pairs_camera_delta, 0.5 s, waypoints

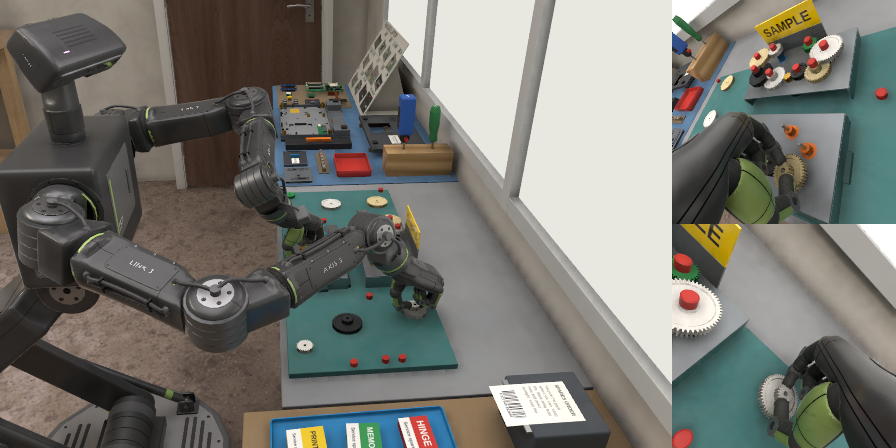R 152 165 1134, -2 87 49, 96 -12 25, 4, tips 18 32 106, 18 60 108, 6 44 64, -10 41 57, -22 41 52. L -63 73 1216, -2 87 49, -70 34 -63, 4, tips 18 -33 107, 18 -58 108, 6 -45 63, -11 -43 56, -22 -42 51. Base. Camera 715, 2 -87 -49

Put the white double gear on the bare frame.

R: position x=+0 y=+0 z=+0 grip=-4 thumb thumb_x=+0 thumb_y=+4 thumb_z=-2 index index_x=+1 index_y=-7 index_z=-3 middle middle_x=+0 middle_y=+1 middle_z=-1 ring ring_x=-1 ring_y=+1 ring_z=-1 little little_x=+0 little_y=+1 little_z=-1 | L: position x=+0 y=+5 z=+3 rotation rx=+0.0 ry=+0.0 rz=-0.1 grip=+2 thumb thumb_x=+0 thumb_y=+3 thumb_z=+0 index index_x=+0 index_y=-2 index_z=+0 middle middle_x=+0 middle_y=+0 middle_z=+1 ring ring_x=+0 ring_y=+0 ring_z=+0 little little_x=+0 little_y=+0 little_z=+0 | base forward=+0 left=+0 turn_left=+0.0
